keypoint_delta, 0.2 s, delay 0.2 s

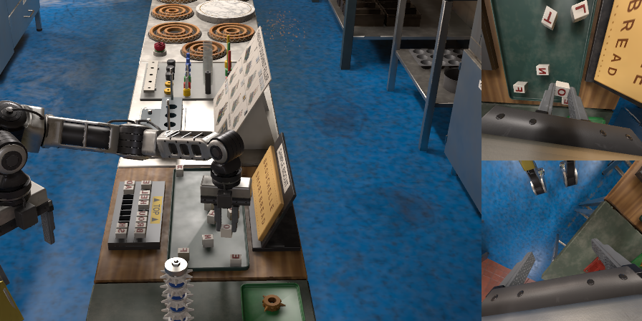R -385 790 1002, 0 100 0, 62 0 78, 110. L -18 943 1304, 1 100 0, 100 -1 -10, 25. Base. Camera 1020, 1 51 86, 100 -2 0

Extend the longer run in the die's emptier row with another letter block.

R500500500 L410502527474499505523499498 B500500500
